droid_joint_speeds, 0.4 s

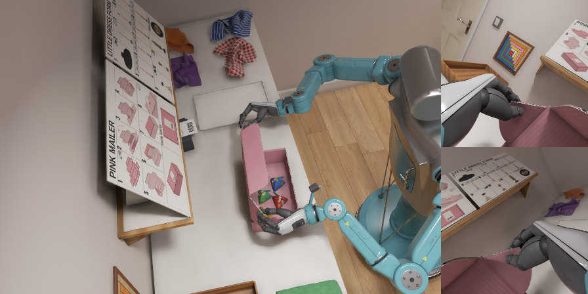R joints 73 44 -56 114 4 -65 147, 696 -180 987, 76 60 -23, 62 -79 0, 2, tips 15 37 124, 21 53 125, 4 55 126. L joints 68 42 -49 114 5 -65 140, 698 182 984, 75 -61 -25, -63 -78 0, 0, tips 15 -39 125, 22 -52 126, 4 -55 125. Torso joints 157. Base. Camera 757 801 2213, 2 -59 -80, -98 13 -12

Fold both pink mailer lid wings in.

[0.02, -0.46, -0.15, 0.12, -0.45, -0.94, 0.12, 1.00, 0.001, 0.004, -0.003, -0.001, -0.005, -0.002, 0.002, -0.008, -0.004, 0.06, -0.44, -0.22, 0.13, -0.55, -0.92, 0.18, 1.00, 0.000, 0.000, 0.000, 0.000, 0.000, 0.000, 0.000, 0.003, -0.002, 0.000, 0.000, 0.000, 0.000]
